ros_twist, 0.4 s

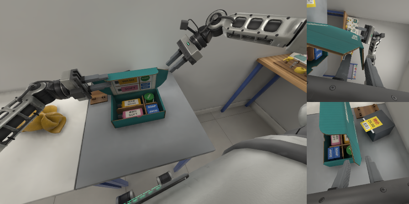R 479 -264 1000, 20 65 -74, 98 -16 13, 33. L 478 7 1006, -9 -100 1, -10 2 99, 30. Base. Head -23 50. Camera 111 -30 1275, 59 -25 -77, -38 -92 0

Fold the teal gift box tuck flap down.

right_twist: {linear: {x: 0.000, y: 0.000, z: 0.000}, angular: {x: 0.00, y: 0.00, z: 0.00}}
right_gripper: {position: 0.033}
left_twist: {linear: {x: 0.017, y: 0.051, z: 0.032}, angular: {x: 0.13, y: 0.74, z: 0.00}}
left_gripper: {position: 0.030}
cmd_vel: {linear: {x: 0.000, y: 0.000}, angular: {z: 0.000}}
head: {pan: 0.00, tilt: 0.00}
